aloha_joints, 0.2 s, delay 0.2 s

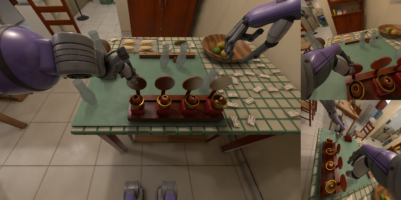R joints 130 77 -76 116 111 -73 -13, 440 -239 304, 0 0 -100, 58 82 0, 23, tips 15 28 124, 24 66 125, 6 66 126, -10 40 66. L joints 116 52 -91 134 47 -68 105, 473 55 180, 3 -43 -90, -99 -11 2, 0, tips 14 -38 124, 23 -49 125, 6 -52 125, -10 -43 56. Torso joints 373. Base. Head 0 56. Camera 175 0 480, 57 0 -82, 0 -100 0
[2.033, 0.911, -1.583, 2.332, 0.820, -1.179, 1.828, 0.00, 0.014, -0.038, 0.124, 0.023, -0.049, 0.125, 0.006, -0.052, 0.125, -0.010, -0.043, 0.056, 2.264, 1.346, -1.328, 2.027, 1.934, -1.280, -0.231, 0.24, 0.015, 0.028, 0.124, 0.024, 0.066, 0.125, 0.006, 0.066, 0.126, -0.010, 0.040, 0.066, 0.373, 0.000, 0.000, 0.000, -0.001, 0.970]

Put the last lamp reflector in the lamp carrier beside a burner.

[2.026, 0.909, -1.585, 2.328, 0.815, -1.177, 1.827, 0.00, 0.015, -0.046, 0.122, 0.023, -0.048, 0.125, 0.006, -0.048, 0.123, -0.010, -0.043, 0.056, 2.256, 1.330, -1.332, 2.013, 1.914, -1.270, -0.216, 0.31, 0.015, 0.022, 0.124, 0.023, 0.071, 0.125, 0.006, 0.071, 0.126, -0.010, 0.041, 0.066, 0.373, 0.000, 0.000, 0.000, -0.002, 0.968]
